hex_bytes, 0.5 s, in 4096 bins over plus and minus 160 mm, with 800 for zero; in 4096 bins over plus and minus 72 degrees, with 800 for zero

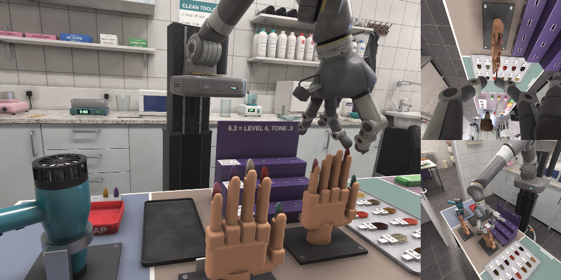R 298 96 472, 40 91 8, -25 2 97, 14, tips 0 -20 176, 30 125 157, 0 18 178, -30 123 159. Camera 342, 1 22 97, 100 -5 0

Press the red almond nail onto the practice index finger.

837801876800800800E5D80080080080080080080080080080080E7F6
